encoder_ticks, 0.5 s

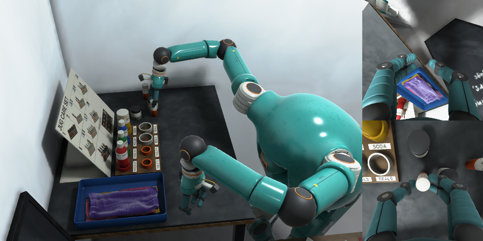R joints 134 139 -97 109 -85 84 -70, 353 -596 81, 20 -8 -98, -36 -93 0, 23, tips 0 -21 146, 12 19 146, -12 19 147. L joints 139 55 -80 91 -69 96 96, 523 77 164, 1 0 -100, 88 48 0, 24, tips 0 21 145, 12 -20 146, -12 -21 146. Torso joints 305. Base. Camera 900 772 1110, -35 -71 -61, -89 46 -3
3571,3626,939,3290,1084,3002,1249,23,0,-21,146,12,19,146,-12,19,147,3635,2678,1134,3084,1265,3145,3139,24,0,21,145,12,-20,146,-12,-21,146,305,0,0,2048

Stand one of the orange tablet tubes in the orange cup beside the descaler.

3571,3626,938,3290,1084,3002,1249,7,0,-13,143,12,14,145,-12,12,145,3635,2678,1134,3084,1265,3145,3139,25,0,22,146,12,-20,146,-12,-21,147,305,0,0,2048
